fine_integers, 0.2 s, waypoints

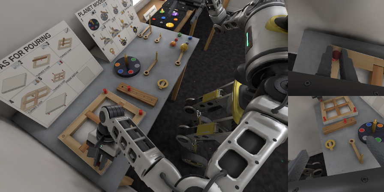R 362 -190 263, 26 85 -46, 95 -30 -1, 110. L 461 495 68, 10 63 -77, 99 -15 0, 15. Base. Camera 279 489 604, 22 -50 -84, -93 -36 -2
36244,-19042,26255,-18204,-13295,-11018,11000,46141,49481,6761,-19706,-16950,-7147,1461,0,0,0

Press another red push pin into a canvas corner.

36255,-19066,26262,-18203,-13296,-11017,11000,46481,50346,6006,-19779,-16905,-7133,0,-2,-13,-1
